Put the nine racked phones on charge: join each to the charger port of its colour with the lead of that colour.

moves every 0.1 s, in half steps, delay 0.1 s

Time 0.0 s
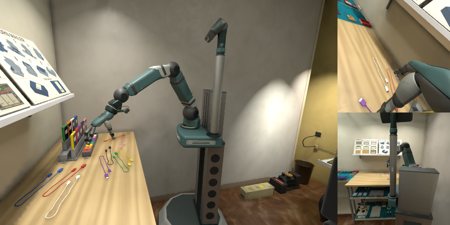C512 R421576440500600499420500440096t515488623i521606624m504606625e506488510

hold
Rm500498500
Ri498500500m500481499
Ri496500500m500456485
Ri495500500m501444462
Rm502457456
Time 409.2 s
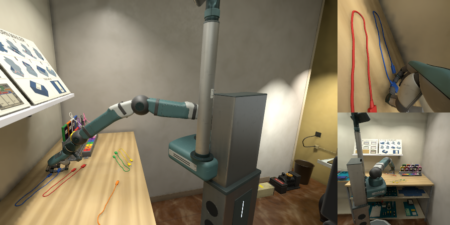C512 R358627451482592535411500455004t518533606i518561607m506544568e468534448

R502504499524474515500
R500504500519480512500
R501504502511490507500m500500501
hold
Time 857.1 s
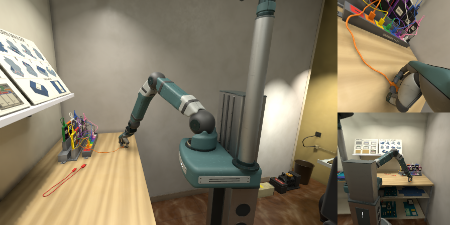C512 R423627533504600506422500563001t518535606i518558607m506545563e485505477

R500482500t502515492i503487493
R500458500500500500500t502514493i503488494
R492436500500504506500t501513493
R485428498498510513500t501509495i501491496
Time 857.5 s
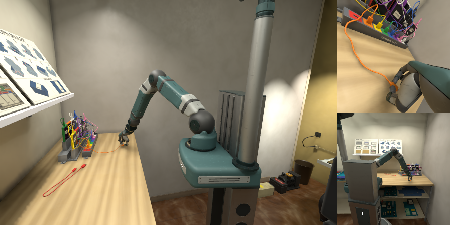C512 R423620533502600506423498564000t518536606i525558608m506545563e487500475

R468432499497520524500t501505497i495495497
R458440499496526535500i494495497
R448444495494528542500
R443446493491528545500t502507496i500493496
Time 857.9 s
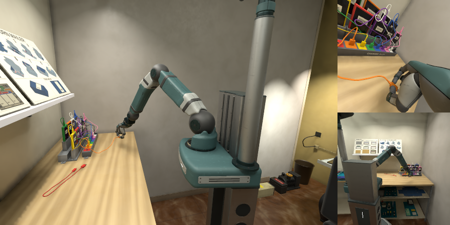C512 R415607532484599504435486575001t517535606i519558608m506545563e489495471

R443448491490528547500t502508496
R443450491488524550500t502510495i502492495
R442450489487522550500t501511494i502491494
R441450487485520551500t501512494i502490494
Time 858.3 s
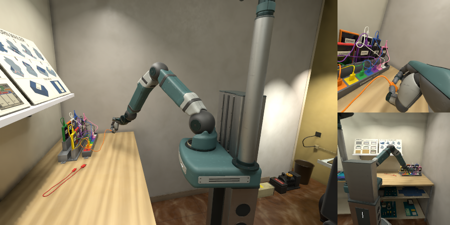C512 R401595530451587502458474587001t519535606i519558608m506545563e488494468

R443450485483516552500
R442452483481514552500
R440452483479512553500
R440452483477508553500
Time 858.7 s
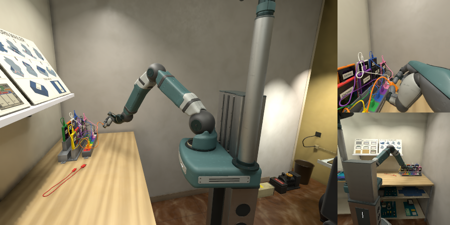C512 R388584527422562499479474594001t518536606i519558608m506545563e485495466

R440454481476506551500
R439456479476502551500
R432458477476498550500
R424460478476496545500
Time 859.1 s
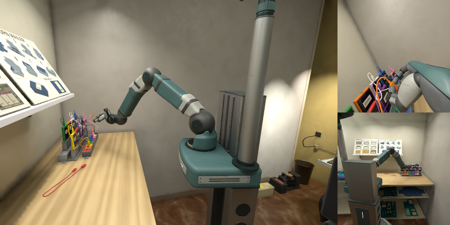C512 R372571522403523493490488599001t518536606i519558608m506545563e478502465

R417468478483492533500
R413476477490492522500
R413484477495492512500
R418492478497492503500
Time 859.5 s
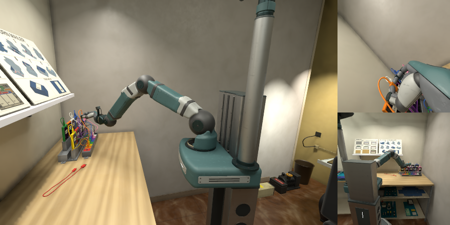C512 R353565517401505485485495599001t518536606i519558608m506545563e470513463

R431504482500494500500
R447518485502494499500
R466530492
R482532495t500510495i501491495
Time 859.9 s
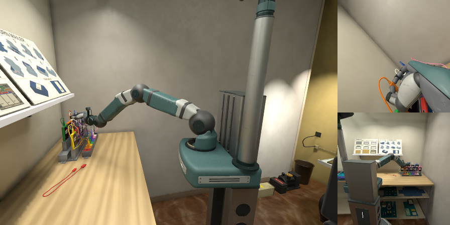C512 R341568513402504481481495598001t518536606i519558608m506545563e465523462

R493522498t500506497i501494497
Rt500505498i501495498
hold
hold
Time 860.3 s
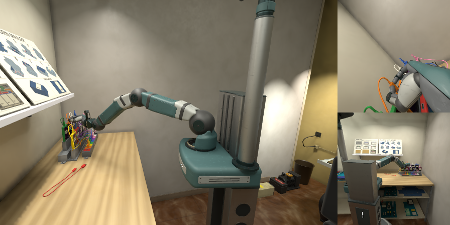C512 R340571513402504481481495598001t518535606i519558608m506545563e464526462

Ri501495497
hold
hold
R490500509498500501500i500496498
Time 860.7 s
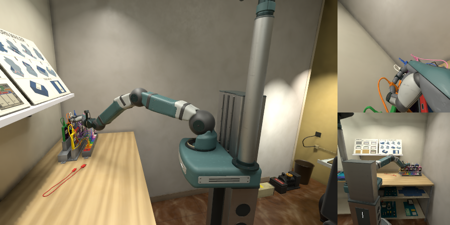C512 R340571513402505481481495598001t518535606i519558608m506545563e464526462

R481502519496502501500t500504498
R478502524t500503498i500497498m500500501
R481500521497502503500
R486502517t500503499m500500502
